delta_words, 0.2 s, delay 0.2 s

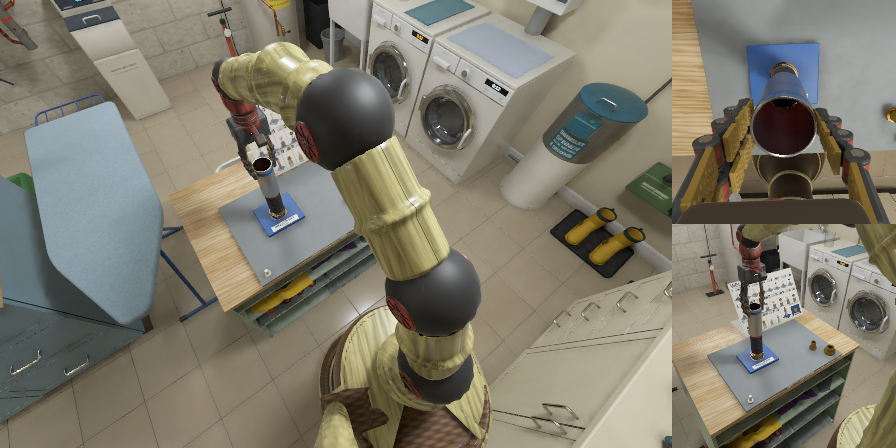R -222 633 563, 0 100 1, 82 0 58, 58. Camera 1732, 0 87 49, 100 0 0

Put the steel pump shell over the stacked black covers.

R down 18 close 9
